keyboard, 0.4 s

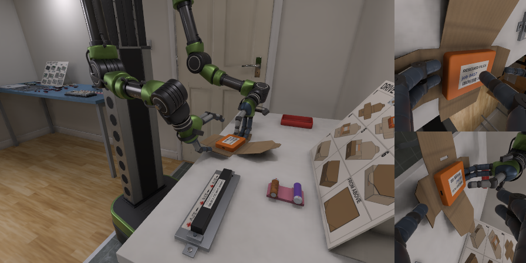R 52 273 628, 67 43 61, 32 -90 29, 96, tips 0 -55 146, 12 58 147, -12 58 147. L 167 318 732, -36 80 -49, -48 -60 -64, 54, tips 0 36 145, 12 -35 147, -12 -35 147. Base. Camera 355, -1 38 92, 100 2 0

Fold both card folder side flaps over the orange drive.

R> d5 r8 w7 x2 thumb 0 -4 0 L> z13
